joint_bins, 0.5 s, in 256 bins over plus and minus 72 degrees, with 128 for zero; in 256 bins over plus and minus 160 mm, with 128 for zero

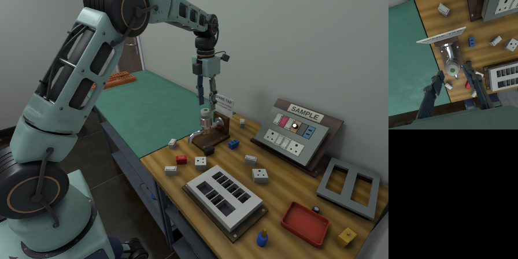R joints -8 39 16 70 -11 73 23, 599 173 197, 1 -1 -100, 2 -100 1, 58. Torso joints 335. Base. Camera 130 -399 560, 48 68 -55, 80 -60 -4

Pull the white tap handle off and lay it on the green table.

128 131 127 133 127 121 129 106 128 128 128 128
